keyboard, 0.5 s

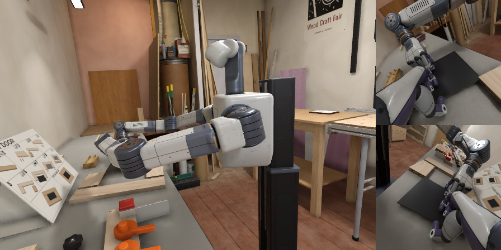R -364 376 1044, 20 98 -7, 16 -10 -98, 17, tips 17 23 108, 17 67 107, 6 43 74, -10 40 66, -21 39 59. L -348 377 930, 16 98 14, 20 11 -97, 18, tips 17 -23 109, 17 -67 108, 6 -43 74, -10 -41 66, -21 -39 60. Base. Camera 386, -1 18 98, 100 8 0

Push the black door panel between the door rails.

R> a3 f1 w5 q1 x15 L> a3 f1 w5 x15
